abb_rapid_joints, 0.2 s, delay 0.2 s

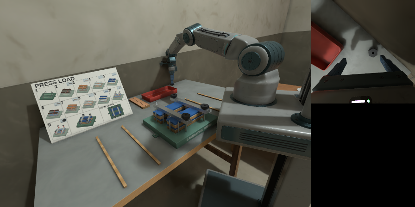R joints 33 69 -17 48 18 65 -66, 597 -445 60, 0 0 -100, 32 -95 0, 104. Torso joints 584. Base. Camera 139 666 404, 46 -78 -42, -88 -46 -10
MoveAbsJ [33.1,68.9,-17.0,47.8,17.6,65.4,-65.6], vmax, fine, tool0;
g_MoveTo 103.7;
Set_torso [584.5];
Set_base [0.0,0.0,0.0];

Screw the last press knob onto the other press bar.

MoveAbsJ [33.7,73.5,-16.6,43.1,17.6,65.3,-64.7], vmax, fine, tool0;
